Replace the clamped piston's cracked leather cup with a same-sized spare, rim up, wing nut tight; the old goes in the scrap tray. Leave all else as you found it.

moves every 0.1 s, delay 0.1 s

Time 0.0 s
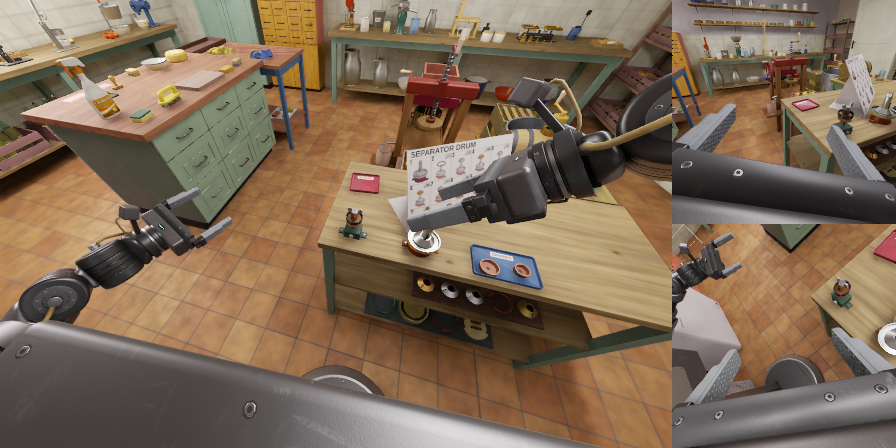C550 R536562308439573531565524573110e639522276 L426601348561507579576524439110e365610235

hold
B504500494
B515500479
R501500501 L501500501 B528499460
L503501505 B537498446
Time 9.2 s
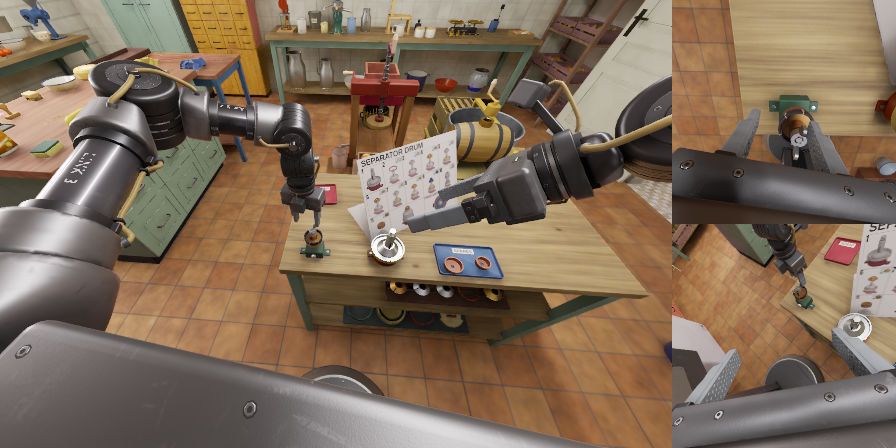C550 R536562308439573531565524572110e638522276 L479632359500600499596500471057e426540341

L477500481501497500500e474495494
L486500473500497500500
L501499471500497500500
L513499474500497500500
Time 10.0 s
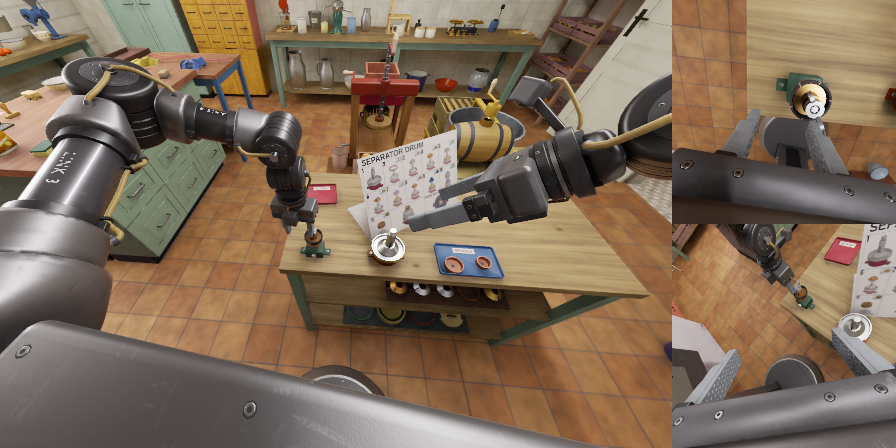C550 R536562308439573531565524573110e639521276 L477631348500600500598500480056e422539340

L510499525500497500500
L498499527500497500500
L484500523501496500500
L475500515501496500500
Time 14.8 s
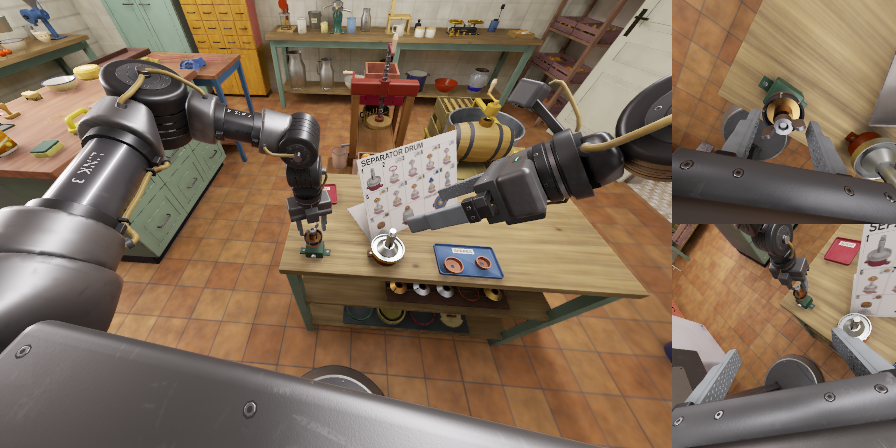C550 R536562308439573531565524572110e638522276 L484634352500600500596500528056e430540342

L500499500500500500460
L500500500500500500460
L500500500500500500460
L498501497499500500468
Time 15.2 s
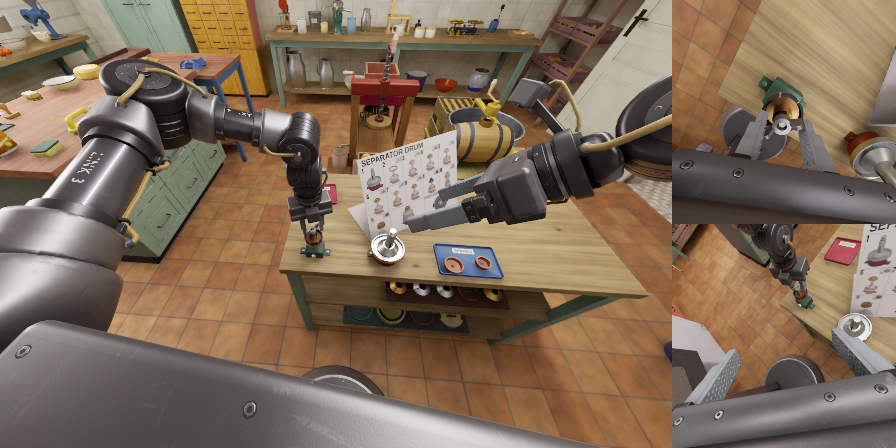C550 R536562308439573531565524572110e639522276 L485633353500600501596500528032e430539342

hold
hold
L498500496
L498499496
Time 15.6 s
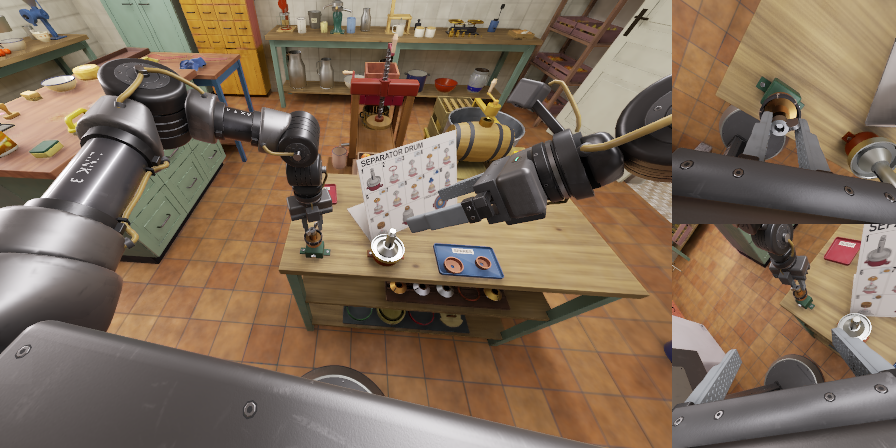C550 R536562308439573531565524572110e639522276 L485633353501600501596499528029e430539341

hold
hold
L497499496499500501517
L497500496499501501500
L497501496499508501500
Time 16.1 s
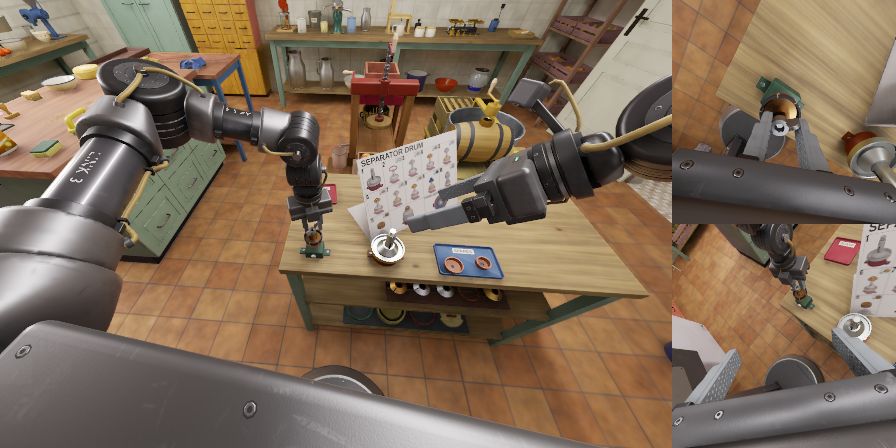C550 R536562308439573531565524572110e638522276 L485633352501600501596499529029e429539341

L497502496499518501500
L499501499500535500500
L500501500500546500500e504491499
L501500500500536500500
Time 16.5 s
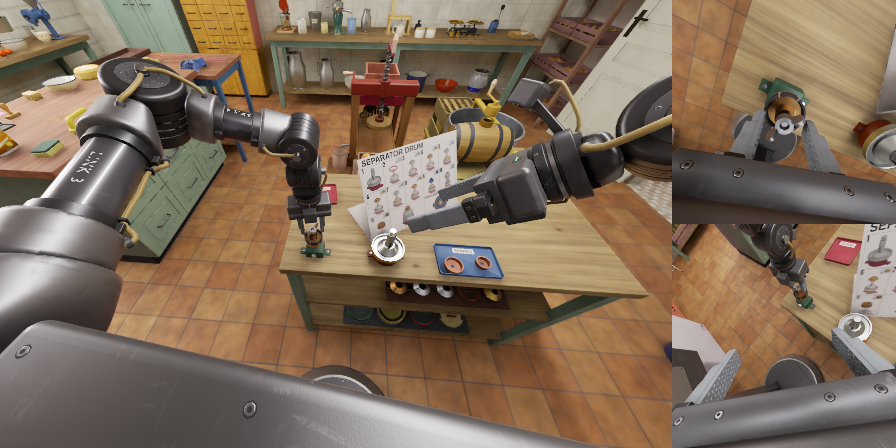C550 R536562308439573531565524573110e639522276 L484634352500600500600500507046e430539342

hold
L500499500500503500500
L499500500500500500460
L499500501500500500460
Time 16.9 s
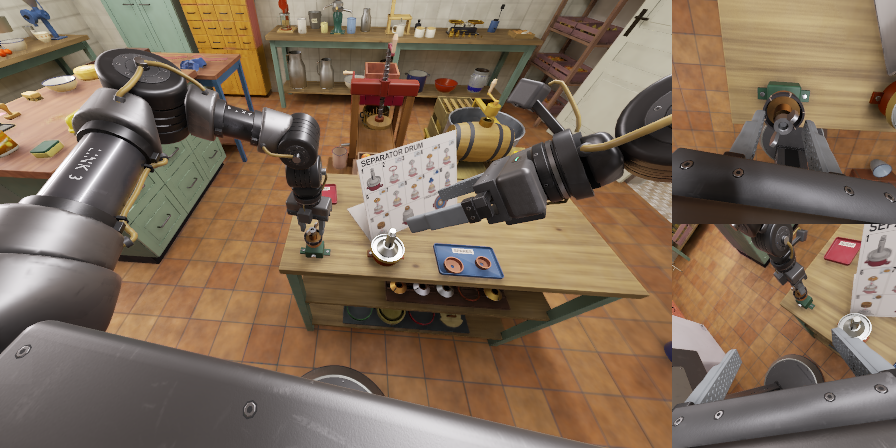C550 R536562308439573531565524573110e638522276 L484634352500600500597500475046e431537341

L500500500500500500460
L500500500500500500467
hold
L500500500
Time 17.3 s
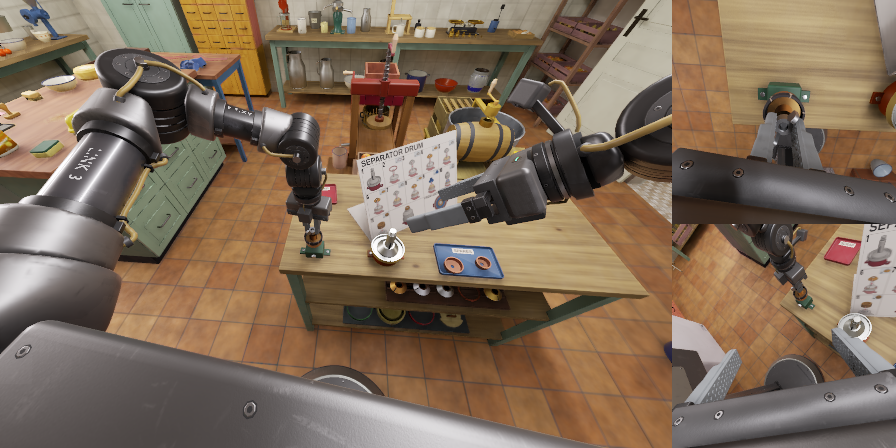C550 R536562308439573531565524572110e639522276 L484634352500600500597500475019e431537341

hold
L500498500
L500497500
hold
hold
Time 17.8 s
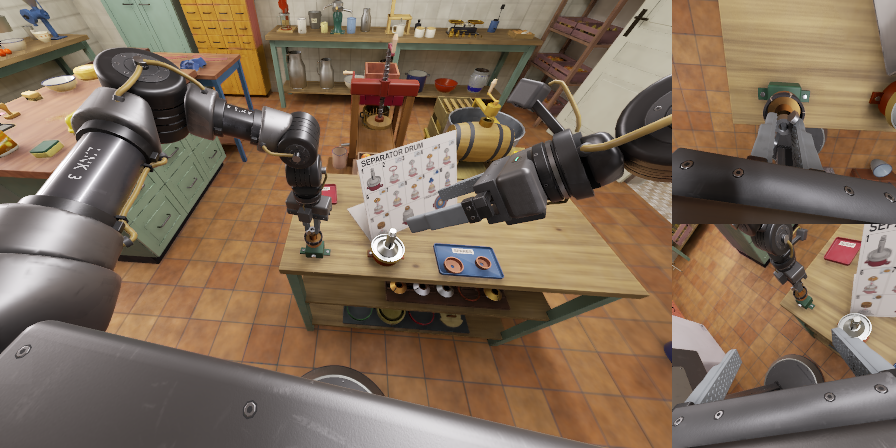C550 R536562308439573531565524572110e639522276 L484633352500600500597500475019e431536341

hold
L500492500
L500484500
L499477504500498500500
L498476510500496500500
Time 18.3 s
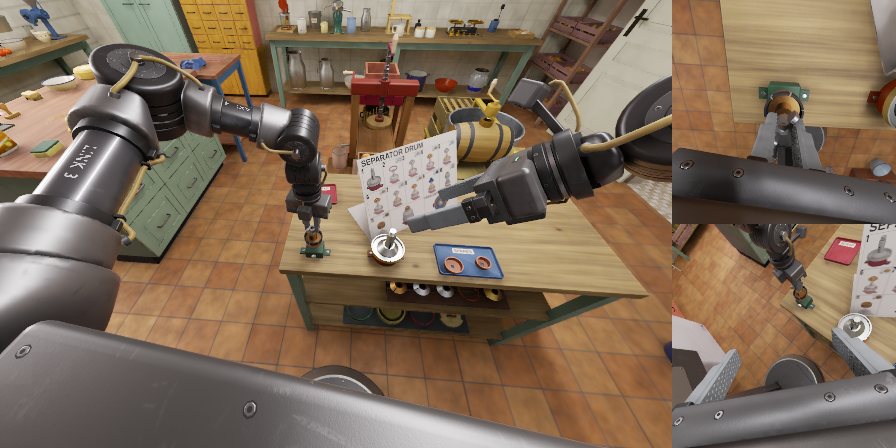C550 R536562308439573531565524572110e639522276 L484630352500600500597500475019e430535341

L495484526500492500500
L493495540500488500500
L491508550500484500500
L491516552500482500500
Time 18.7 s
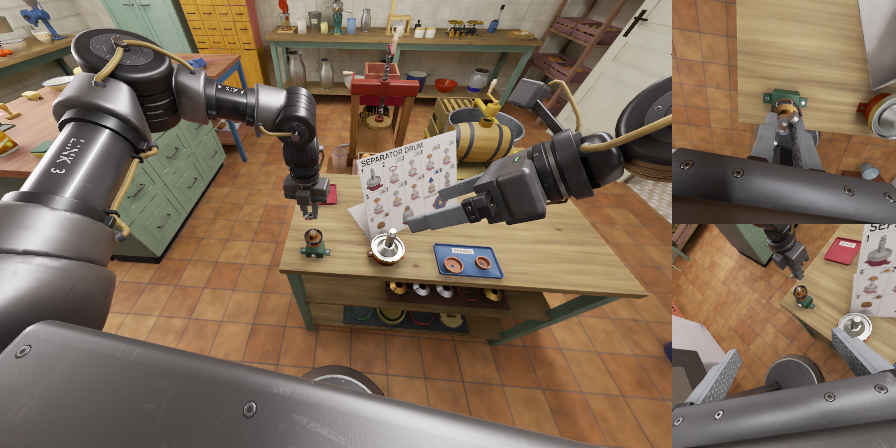C550 R536562308439573531565524573110e639522277 L483624361500600500599500484019e430532341

L491529544501480501500
L493540534501480501500
L496550521501481500500
L498552513501483500500e513537503
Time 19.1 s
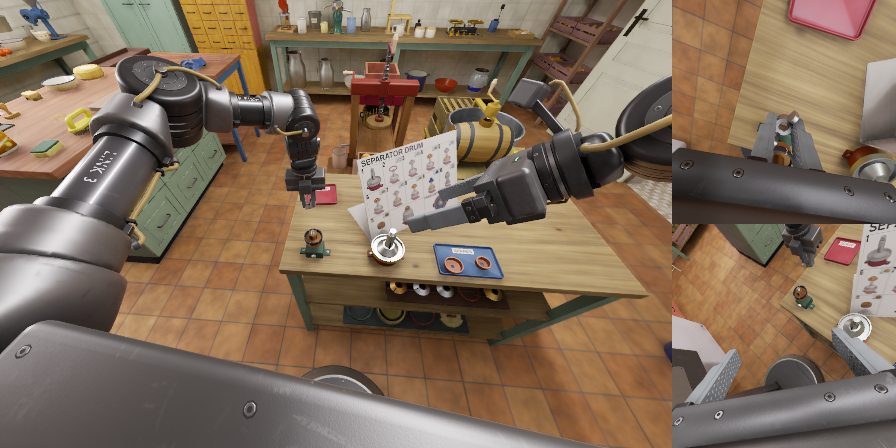C550 R536562308439573531565524572110e639522276 L480634377500600499600500509019e436541342

L498550506501487500500
L499542504501492500500
L500533501500496500500
L500524500500498500500
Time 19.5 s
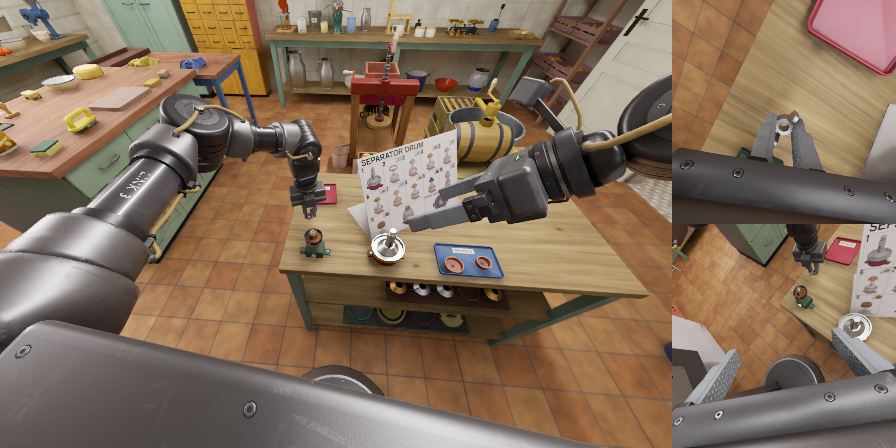C550 R536562308439573531565524572110e639521276 L479652381500600500596500527019e440554343

L500514499
hold
hold
hold
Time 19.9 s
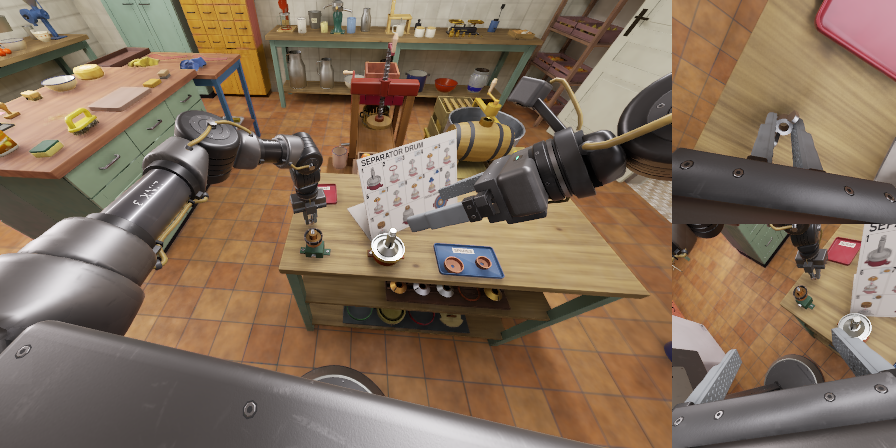C550 R536562308439573531565524572110e639521276 L479658381500600500596500529019e442559342

L500499500
hold
L500499500
L500499500
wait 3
L500503500
L500506500
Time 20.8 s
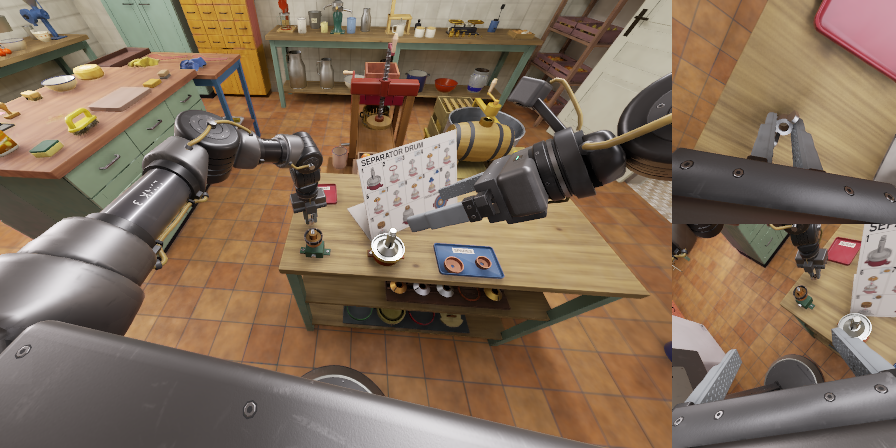C550 R536562308439573531565524572110e639522276 L479658381500600500596500529019e442558343

L500508500
L500507500500500500516
L500505500
hold
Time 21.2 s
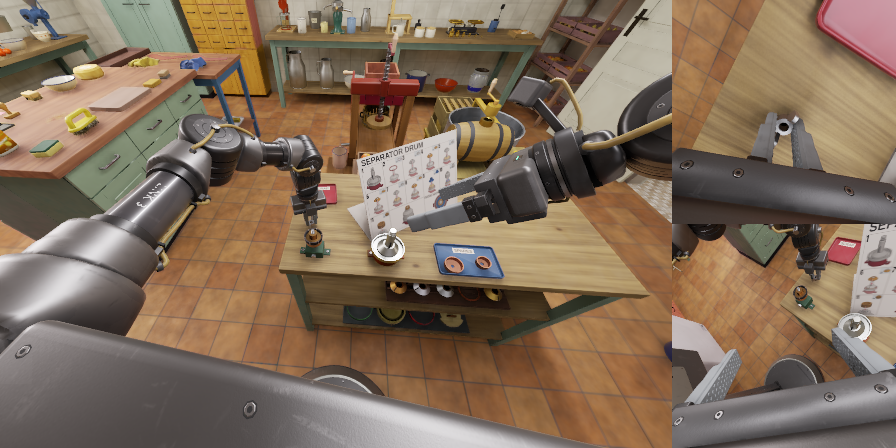C550 R536562308439573531565524572110e639522276 L479660381500600500596500529023e443560342

hold
L499498500
L499492500
L500483500501500500511
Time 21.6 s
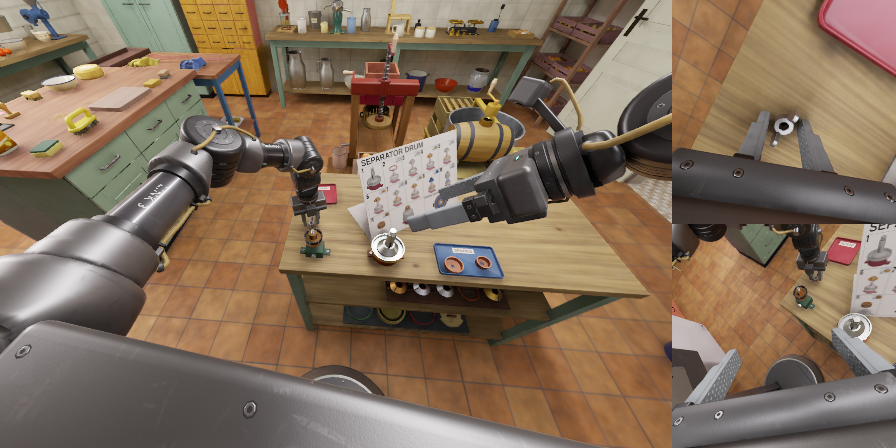C550 R536562308439573531565524572110e639521276 L479661381500600500596500529035e443561342

L501471498503503500500
L501461496505506499500
L501457492509510499500
L501457490512513499500
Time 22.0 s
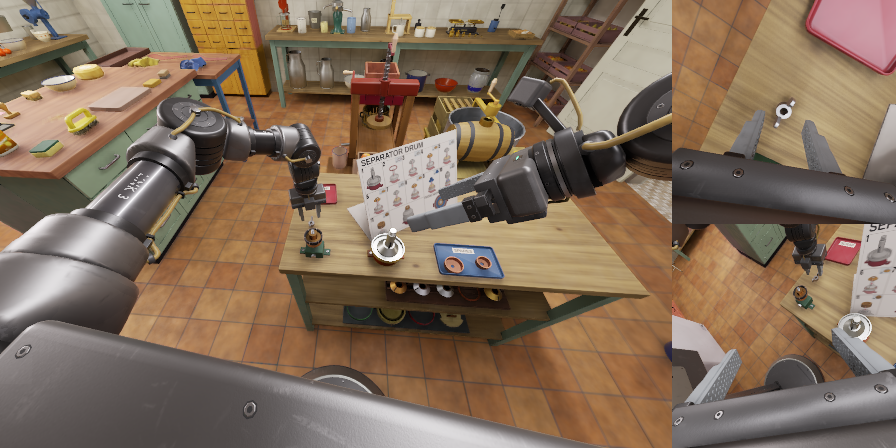C550 R536562308439573531565524573110e638522276 L479649380500600504597498524046e438553343

L502458489513515499500e474465496
L502458489513515499500e476464494
L503460488513515500500
L503463486513515500500
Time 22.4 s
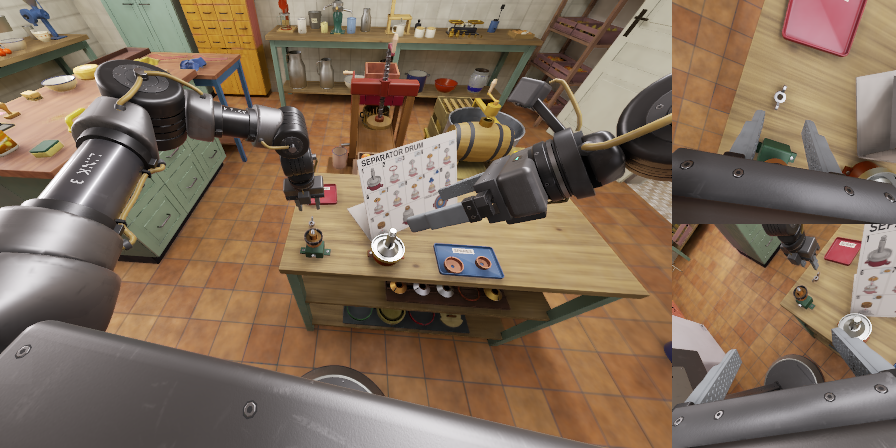C550 R536562308439573531565524573110e639522276 L480633376504598521600495504046e428540342

L505471480513516499500
L505480473514516499500
L505492467514515499500
L506501464513515499500
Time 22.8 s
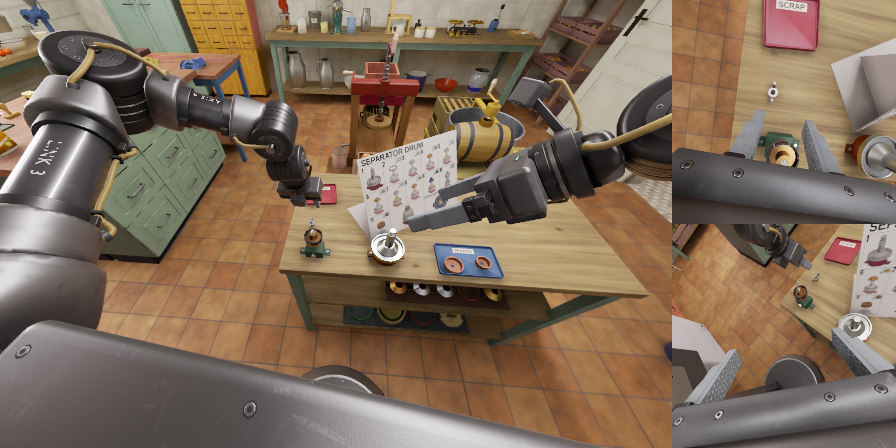C550 R536562308439573531565524573110e639522276 L482623368511592537598495483046e420531339

L506510464512515499500
L506514467512514499500
L505514475510511500500e508511504
L503511483507507500500
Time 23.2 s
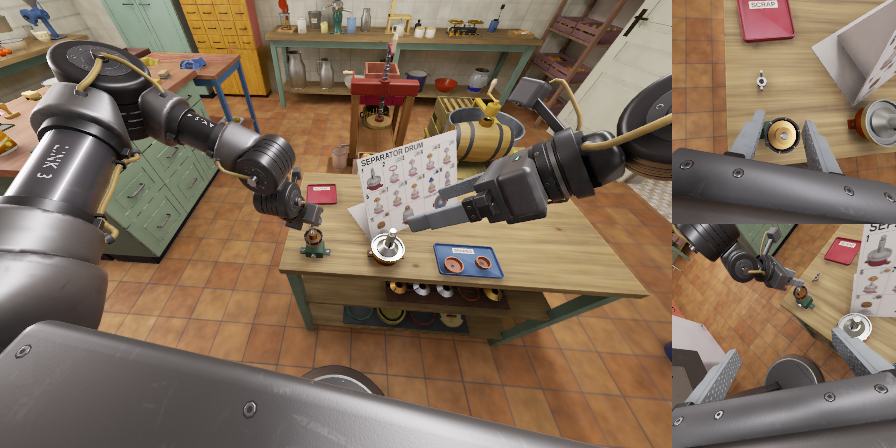C550 R536562308439573531565524573110e639522276 L484626357519586548594498466046e420534339

L502506492503504500500
hold
hold
L499500500
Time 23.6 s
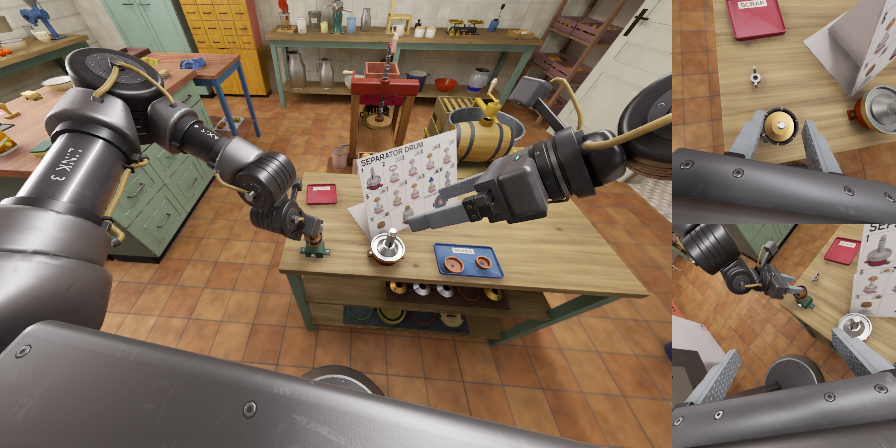C550 R536562308439573531565524573110e638521276 L485628352523582552591500459046e422536340

hold
hold
L500504501
L501509502
L501515503
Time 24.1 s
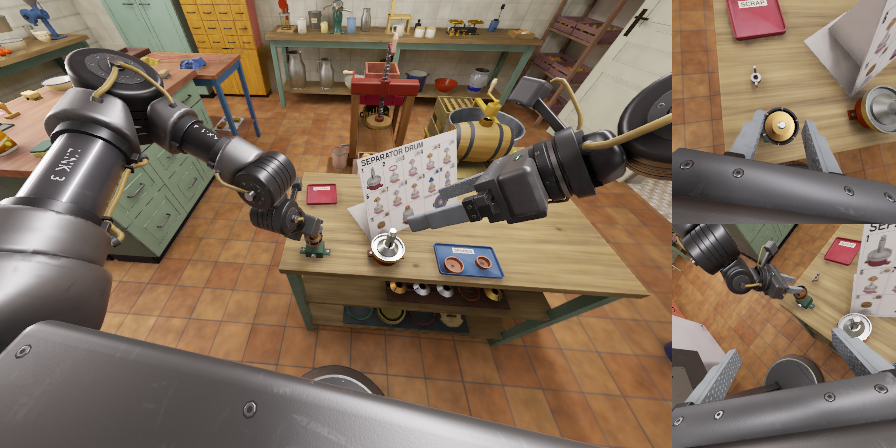C550 R536562308439573531565524572110e639521276 L484629352523583552591500459046e422537340

L501517503
L501516503
L501512502
L501507501
